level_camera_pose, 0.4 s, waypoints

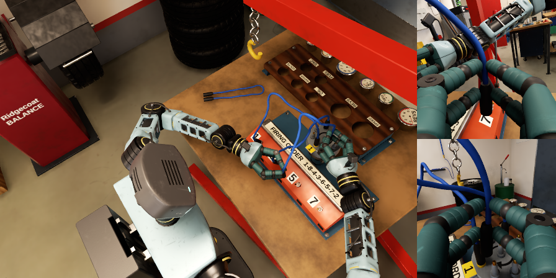R 273 935 525, -15 -4 99, 99 7 15, 4, tips 18 -9 132, 19 11 132, -19 12 131, -19 -13 130. L 104 950 424, 79 -2 -62, -60 25 -76, 2, tips 18 7 132, 19 -12 132, -19 -13 130, -19 12 130. Base. Camera 1215, -11 86 50, 99 12 0
R568734381485496599599507515004t500500500i500500500m500500500r500500500 L526737356579498438440525424002t500500500i500500500m500500500r500500500 B500500500

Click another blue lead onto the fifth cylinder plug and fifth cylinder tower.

R581734392494500600600500506000t500537471i500452453m500454460r500545461 L532760355589466471484535408000t500464472i500548456m500544463r500457462
